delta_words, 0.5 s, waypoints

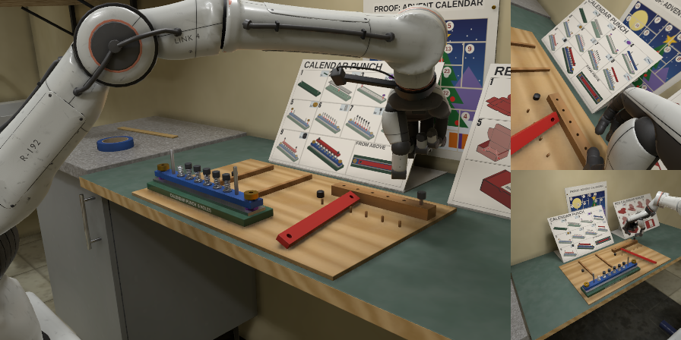R 254 282 896, 1 100 6, 33 -6 94, 13, tips 24 42 155, 25 91 157, 9 62 105, -14 57 94, -30 55 84. Base. Camera 1229, -1 28 96, 100 5 0

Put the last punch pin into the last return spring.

R right 43 down 23 near 16 tipright 1 open 1t500500500i500499499m500500500r500501500l500499499 B500500500
